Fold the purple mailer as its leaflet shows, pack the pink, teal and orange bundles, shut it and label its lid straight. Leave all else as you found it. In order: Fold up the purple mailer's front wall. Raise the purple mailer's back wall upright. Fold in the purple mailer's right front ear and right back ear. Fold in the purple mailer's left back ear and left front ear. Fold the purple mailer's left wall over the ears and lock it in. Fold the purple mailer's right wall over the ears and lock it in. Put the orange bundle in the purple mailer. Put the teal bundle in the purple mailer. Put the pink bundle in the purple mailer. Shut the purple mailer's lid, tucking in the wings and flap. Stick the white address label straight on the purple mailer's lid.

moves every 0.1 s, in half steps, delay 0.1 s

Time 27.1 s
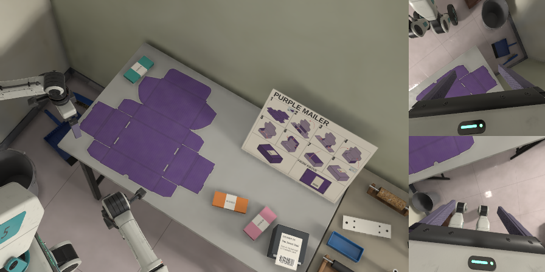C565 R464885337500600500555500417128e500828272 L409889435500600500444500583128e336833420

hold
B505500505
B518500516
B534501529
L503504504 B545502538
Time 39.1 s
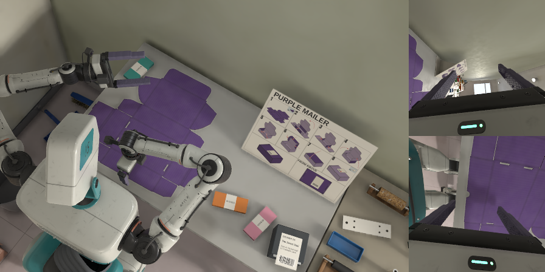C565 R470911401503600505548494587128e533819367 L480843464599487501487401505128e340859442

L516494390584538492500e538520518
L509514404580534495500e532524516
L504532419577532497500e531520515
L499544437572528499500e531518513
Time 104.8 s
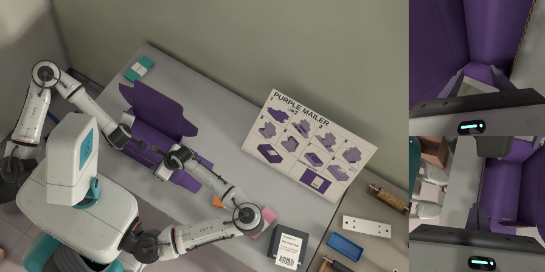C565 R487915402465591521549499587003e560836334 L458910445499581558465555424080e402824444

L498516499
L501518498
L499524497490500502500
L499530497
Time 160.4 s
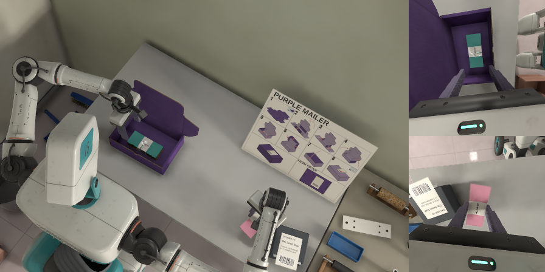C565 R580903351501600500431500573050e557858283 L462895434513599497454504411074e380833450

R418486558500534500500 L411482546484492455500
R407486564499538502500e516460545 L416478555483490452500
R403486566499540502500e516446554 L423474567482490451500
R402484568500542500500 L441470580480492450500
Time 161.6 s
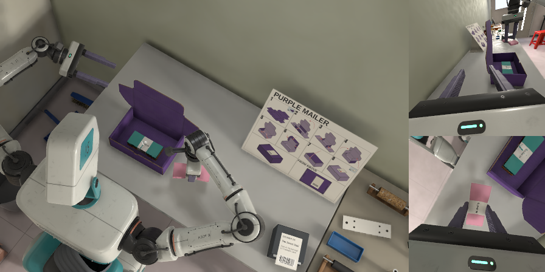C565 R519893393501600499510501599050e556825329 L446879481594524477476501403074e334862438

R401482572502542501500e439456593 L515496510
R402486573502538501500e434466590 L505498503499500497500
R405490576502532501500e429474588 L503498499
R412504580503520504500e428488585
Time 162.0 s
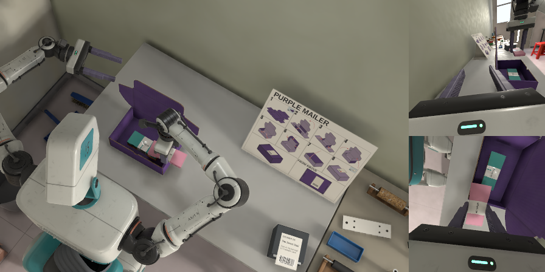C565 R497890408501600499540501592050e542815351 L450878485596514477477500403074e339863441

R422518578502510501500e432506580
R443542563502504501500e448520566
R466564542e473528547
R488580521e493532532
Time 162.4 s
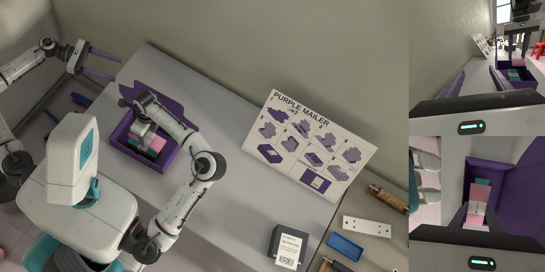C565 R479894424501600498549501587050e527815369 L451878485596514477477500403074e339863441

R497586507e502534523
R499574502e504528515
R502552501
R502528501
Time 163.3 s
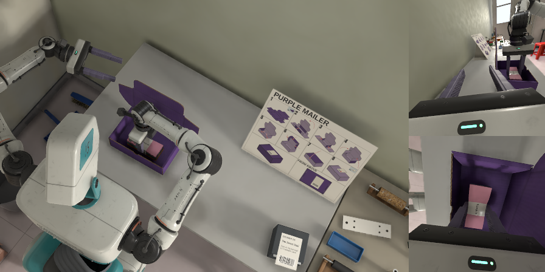C565 R477916427500600499549500587050e526824376 L451878485596514477477500403074e339863441

hold
hold
hold
hold
hold
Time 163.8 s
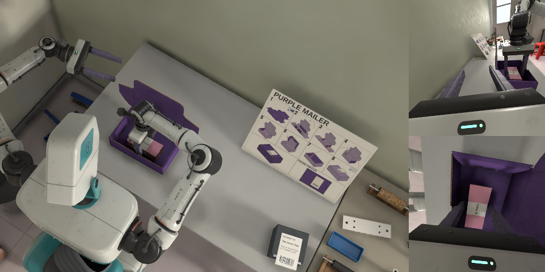C565 R477916427500600499549500587074e526824376 L451878485596514477477500403074e339863441

R500470500
R502428501
R507408495e503460470
R518410486e509460462
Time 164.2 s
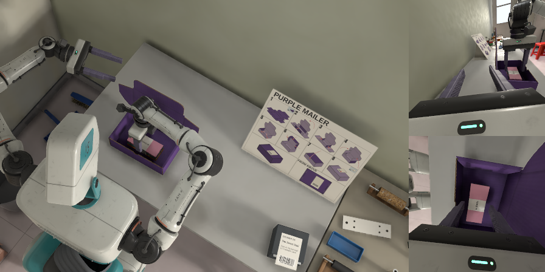C565 R478906426500600500549500587074e527821374 L451878485596514477477500403074e339863441

R537422469502500505500e539470443
R559432453505500512500e570484416
R567438444509500518500e584498396
R568440442512500521500e585514385
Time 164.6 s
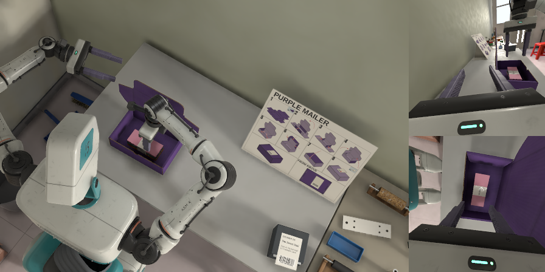C565 R488888418494600503549500587074e535814360 L451878485596514477477500403074e339863441

R568438451513500524500e574524389
R569434463511500523500
R569428482511500523500
R567424504513500524500
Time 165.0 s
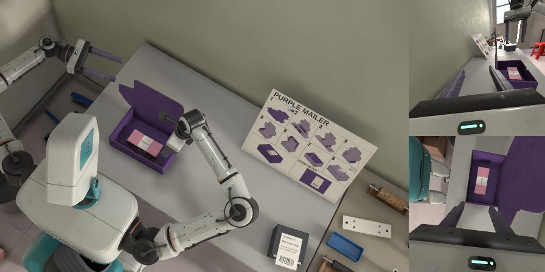C565 R503874409476596513549500587074e552819336 L451878485596514477477500403074e339863441

R566426525513500524500
R561430543514500522500e504508502
R553446566514500522500e498504528
R542464587513500524500e492508554
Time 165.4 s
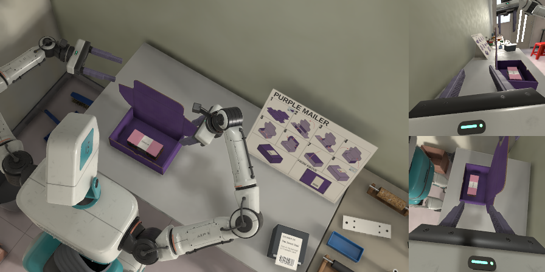C565 R517857416459588523549500587074e556824330 L451878485596514477477500403074e339863441

R527484569509500518500
R509496531
hold
R500500500501502498500
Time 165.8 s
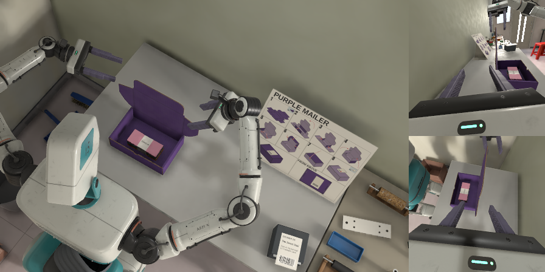C565 R522854427449582527548501588074e555826339 L451878485596514477477500403074e339863441

R500502500501502498490 L502500501500500500490
R485504513 L519502494497514501500
R466508533 L543504485495532502500
R455518543 L553504483495538502500
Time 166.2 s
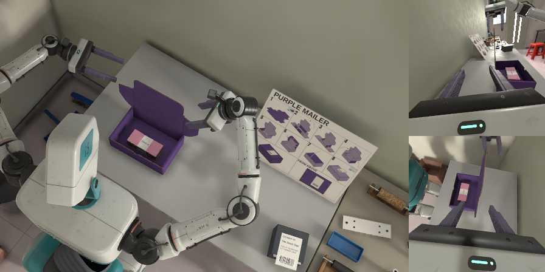C565 R519854429451582528549500587074e555826339 L453878483594514469469498405065e342864443

R449524537 L545500480497530501500
R447524532e488496525 L528498483500518500500
R448524530e488494525 L512500493
R464518520
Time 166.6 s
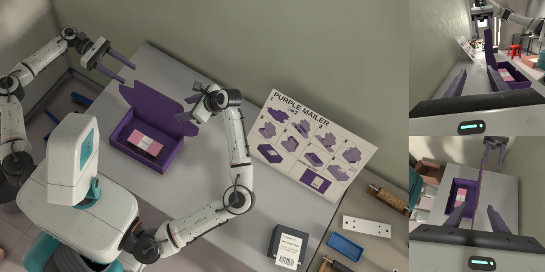C565 R508860437451582528549500587064e552825346 L462878480586514451451496413064e361865451

R486508506 L500502500500500500500
hold
hold
R500500500500500500460
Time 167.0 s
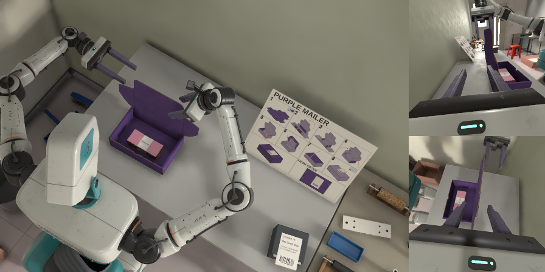C565 R505861439451582528549500587064e551825348 L462878480586514451451496413064e361865451

R500500500500500500460
R500500500500500500460
R500500500500500500460
R500500500500500500472
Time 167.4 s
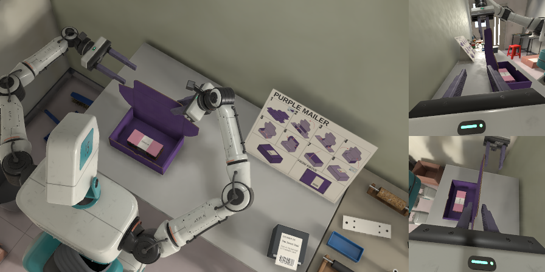C565 R505861439451582528549500587024e551825348 L462878480586514451451496413064e361865451

hold
hold
hold
hold
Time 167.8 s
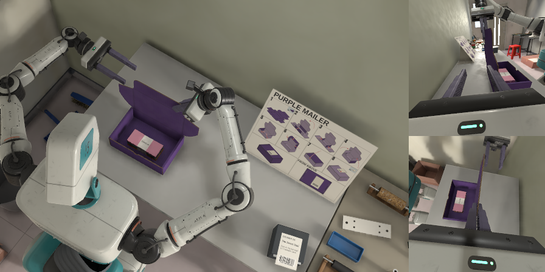C565 R505861439451582528549500587002e551825348 L462878480586514451451496413064e361865451

hold
hold
L492498480
L483498452
L483498438500498500500
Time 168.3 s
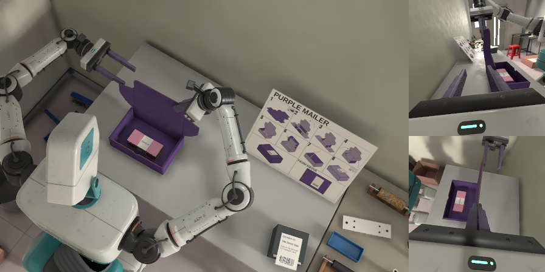C565 R505861439450582528549500587002e551825348 L461878477586514451451496413064e359865451

R498500499 L495498433
L516498435
R499500502500502500500 L535498441e489496495
L550498453e507496503
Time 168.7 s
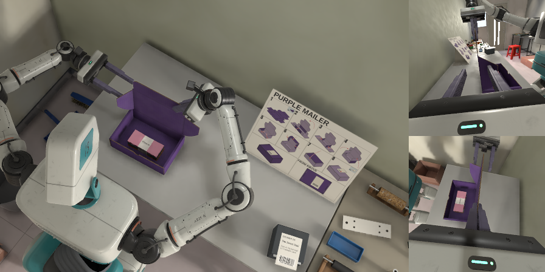C565 R505861438450582527548500588002e551825348 L461878463586514452452496412064e347865446

L559498462e522500510
L544498474e520498510
L520498487
hold
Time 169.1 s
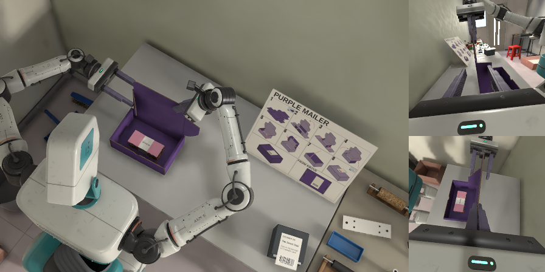C565 R505861438450582527548500588002e551825349 L471878456586514452452496413064e350864447

hold
L502502501500500500460
L500502500500500500460
L500502500500500500460
hold
L500500504500498500460
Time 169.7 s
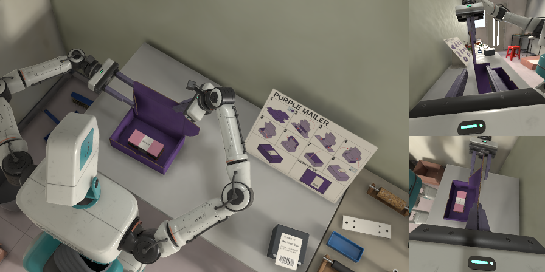C565 R505861439450582528549500587002e551825349 L471878455586514451451496413045e350864448

L499500506500498500476
hold
hold
hold
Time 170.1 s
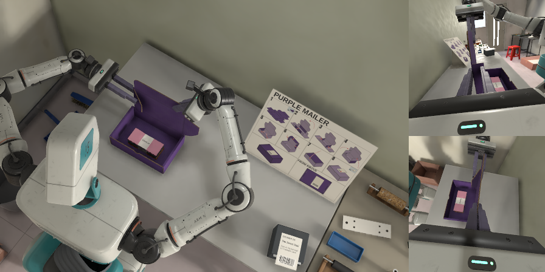C565 R504861439451582528549500587002e551825348 L471878456586514451451497413013e350864447

hold
hold
hold
R502500501500500500512
hold
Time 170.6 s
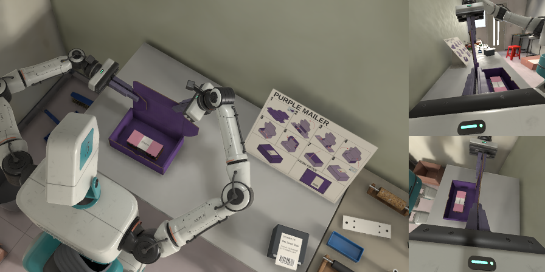C565 R504861439450582527549500587002e551825349 L471878456586514451451497413006e350864448

L499500502
hold
R510498494
R540492477
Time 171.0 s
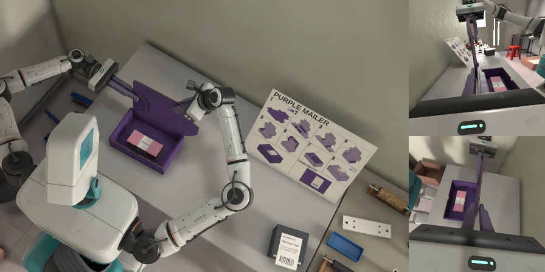C565 R505861439450582527549500587014e551825349 L471878456586514451451496413006e350864448

R568492466
R578504476e515510474
R572522493
R555546502
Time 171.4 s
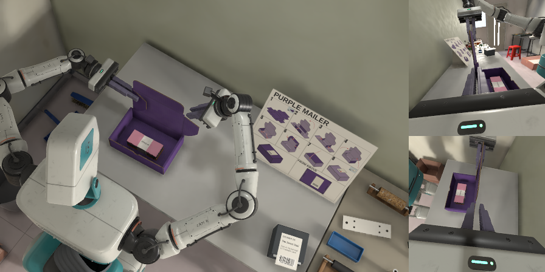C565 R520861434450582528549500587014e554827343 L471878456586514452452497413006e350864447

R538568503
R520582496e517532484
R499578484e518526473
R481552466
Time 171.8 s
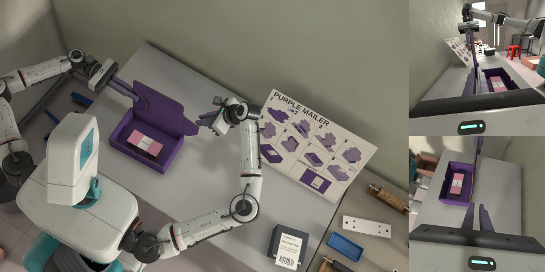C565 R526877433450582527548501587014e557834342 L471878456586514452451497413006e350864447

R464524456
R446508460
R434504470
R431502482e498490495 L500500500503496499500
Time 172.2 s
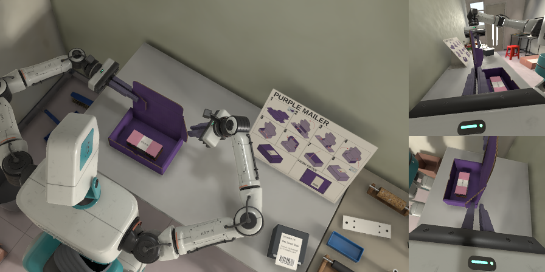C565 R518882425450582528549500587013e561837333 L471878455585514450450497414006e351864448

R435502486e495484502 L498502495509494495500
R452508484 L490502484521494488500
R468514478 L484506472531496482500
R478518476 L482510464536500480500
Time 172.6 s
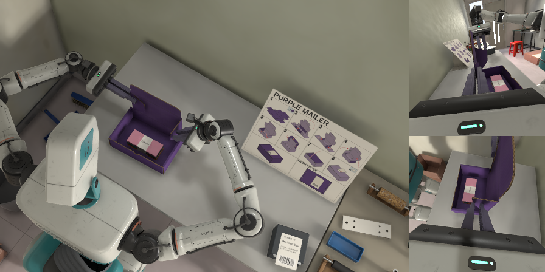C565 R506884421451583527549500587014e560835331 L469878453588514454452510413006e347865446

R483520476 L481514462540502477500
R485524477 L481518462542502478500
R485528480 L483520463540502477500
R487530480 L482524464540502477500
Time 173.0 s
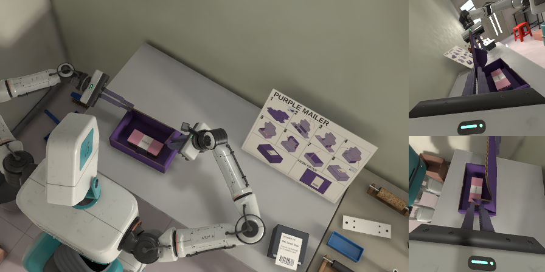C565 R502889415450582528549500587014e562837327 L465881445590513459457544421006e338867440

R488532483 L483528467540504477500
R489534486 L484532468540504477500
R493534488e503506490 L485532471536502477500e482508482
R495526491 L489526477528504483500
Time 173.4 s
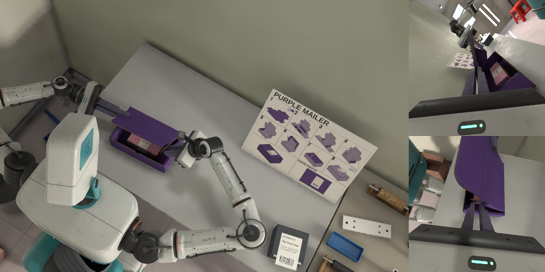C565 R499896411450582527549500587014e563840324 L461887439592510462468573440006e332870435

R505514489 L493518483519504489500
R530496484 L496510489
R543484476
R528488484
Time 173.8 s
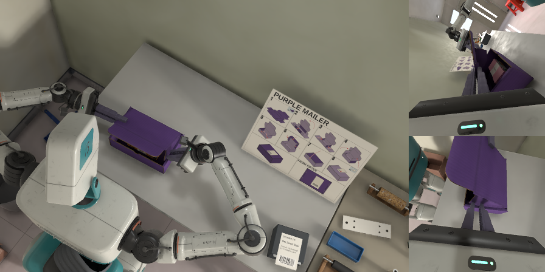C565 R503897408450582528549500587014e563842320 L460890436592509463472582450006e329871433

hold
hold
hold
R515458487503492493540
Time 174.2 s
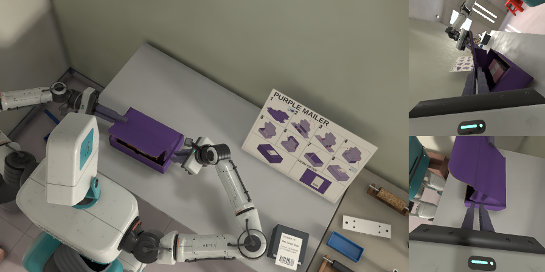C565 R505896407450582528549500587014e564843317 L460890436592509462472582450006e330871433

R526418475507480486540e493474488
R519412476508468479540e491464500
R507428481508460475540e491464518
R497438483510456471540e488458525
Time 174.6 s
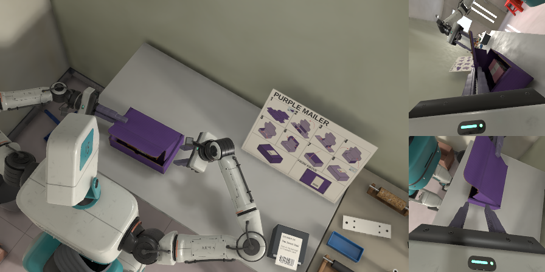C565 R509881402456586524531490594054e562838316 L460890436592509462472582450006e330871433

R489444486510452471536
R478456491509450473500
R469468496506450474500
R456480499506450474500
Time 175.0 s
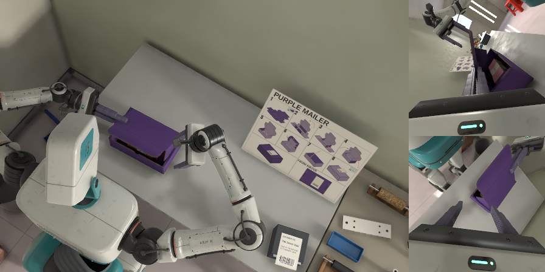C565 R506870399468593516492481598090e559829323 L460890436592509462472582450006e330871433

R445488502503448475500e470458557
R440494504502448477500e463456562
R439496506502448477500e460460565
R440500509500448478500e455466569
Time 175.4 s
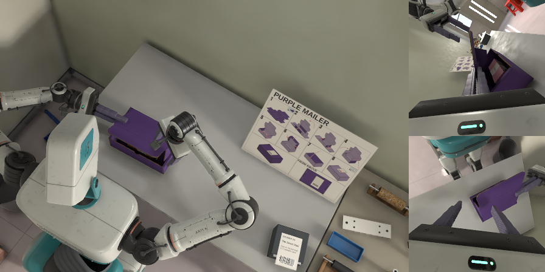C565 R494867400482598508451484585090e553820335 L460890436592509462472582450006e330871433

R440502513497448479500e448470570
R441504520496448480500e442476574
R442508523495452482500e440482573
R440520527496468489500e444490564
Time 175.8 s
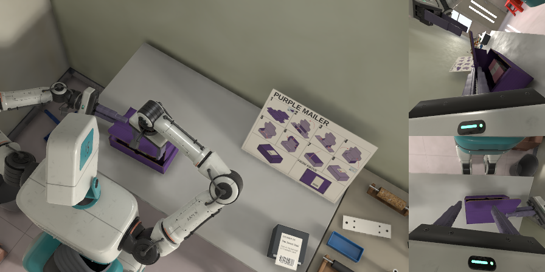C565 R480867403497600502419496559090e541813352 L460890436592509462472582450006e330871433

R441532525500484496500e455498551
R463550513e481510531
R487566500e504520515
R502572501e514526511 L501500498498500499500
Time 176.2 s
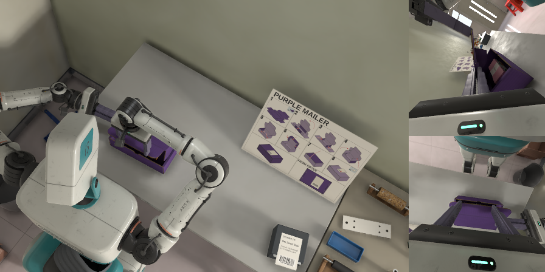C565 R470876406501600500412501548089e531812363 L460890436592509463472582451006e330871433

R507576512e513528515
R514566522e506526516 L498500495496502498500
R517552528501502498500e505524513 L496502494499504497500
R519538529 L497504492502504496500
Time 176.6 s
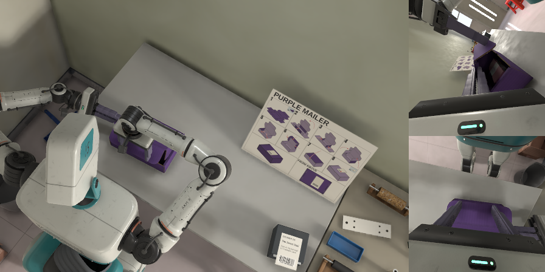C565 R471890408500600500412500547090e533818366 L460890436593509464473583451006e329871433

R518528527 L495506491505504494500
R512524517 L495508491506504492500
R506522510 L496510489508504493500
R505522503 L495514488511504492500
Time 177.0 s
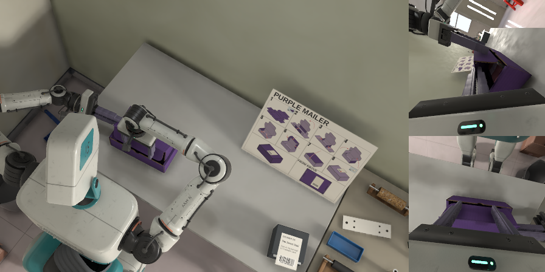C565 R473896412500600500412500547090e534822369 L460892436593508464476587457006e329872432

R503520499 L495516488513504491500
R500518496 L495516488514504489500e496526489
R498516495 L495516487514504489500e497544483
R500516496 L496514489511504492500e499542484
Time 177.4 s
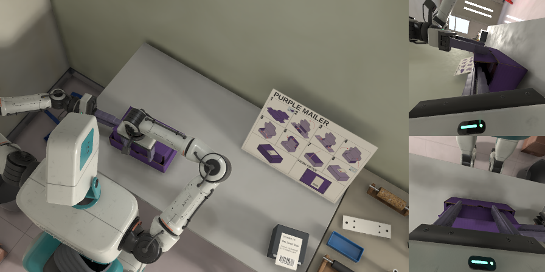C565 R473901411501600500412501548090e534824370 L459895434593506465482593468006e328874430

R500520496 L497510492507502495500e499528488
R503524499 L498506495502502496500e501518494
R502522501
R504516502
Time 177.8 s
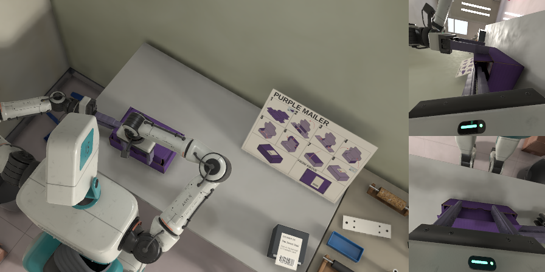C565 R472905410500600501412500548090e534825370 L459897433593505465485595474006e328880428

hold
hold
L499500502500500500500
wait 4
L501502503
hold
hold
L499500502500500500514
hold
hold
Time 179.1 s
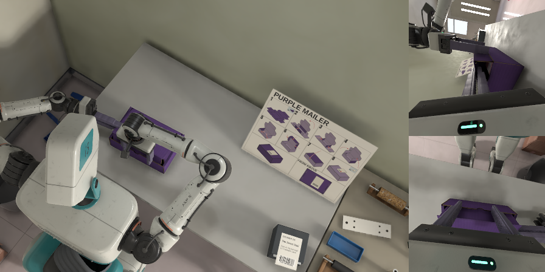C565 R472905410501600501412500548090e534825370 L459897433593506465485595474006e328881428

hold
hold
hold
L501500503
L496502505499500502500
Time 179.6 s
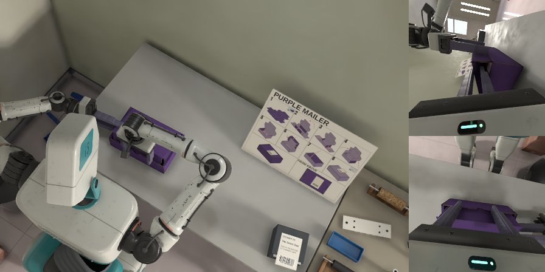C565 R472905410501600501412500548090e535825370 L458897433593506465484595474020e328881428

L488504505500502504500
L485504508507508517500e498486504
L482506509516514532500e508480515
L484506510522518542500e521472530
